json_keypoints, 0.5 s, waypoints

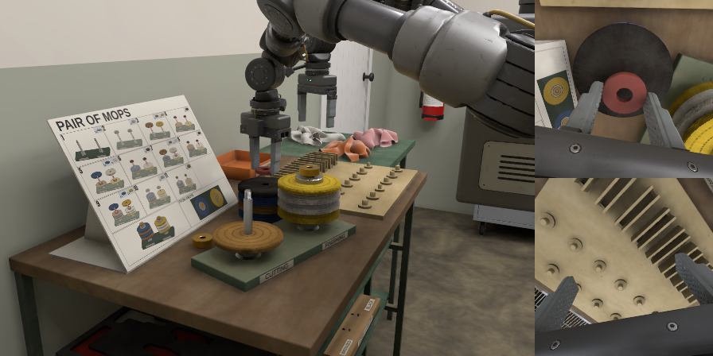R 532 -311 190, 0 1 -100, 85 -53 -1, 110. L 559 -51 119, 0 0 -100, -97 23 0, 47. Camera 93 913 405, 41 -87 -28, -90 -43 0
{"right": {"points": [532.4, -311.3, 309.8, 476.7, -276.5, 190.2, 587.3, -344.8, 189.5]}, "left": {"points": [558.1, -51.1, 239.5, 526.2, -43.1, 119.4, 591.1, -58.6, 119.6]}}

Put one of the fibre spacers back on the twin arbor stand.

{"right": {"points": [532.1, -201.0, 275.5, 476.5, -166.5, 155.7, 587.2, -234.8, 155.3]}, "left": {"points": [523.4, 50.6, 280.2, 497.6, 38.7, 160.1, 549.1, 62.8, 160.2]}}
